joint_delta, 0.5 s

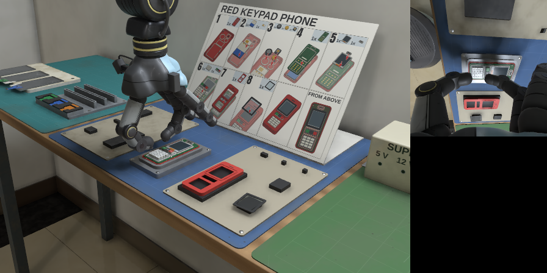R joints 12 41 -6 115 9 21 -6, 637 -194 47, 5 -2 -100, 94 -33 6, 24, tips 0 -25 158, 30 122 160, 0 22 160, -30 124 157. Torso joints 583. Camera -11 -569 398, 84 36 -41, 40 -92 3

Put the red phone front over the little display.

R484510437484587527657524t500488501i500503497m500512500r500500500
